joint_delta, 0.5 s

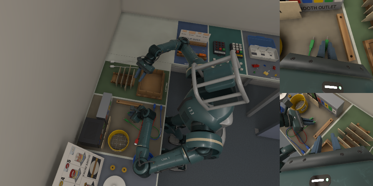R joints 52 68 -35 127 -90 73 -1, 427 -199 187, 39 51 -77, 80 -61 0, 30. L joints 71 26 -93 119 -150 75 75, 446 -9 29, 59 -27 -76, -42 -91 0, 10. Torso joints 304. Base. Camera 354 507 1221, 4 -50 -87, -99 -15 4

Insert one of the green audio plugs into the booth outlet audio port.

R501500500500500500500500 L538369558337550599556490 B500500500
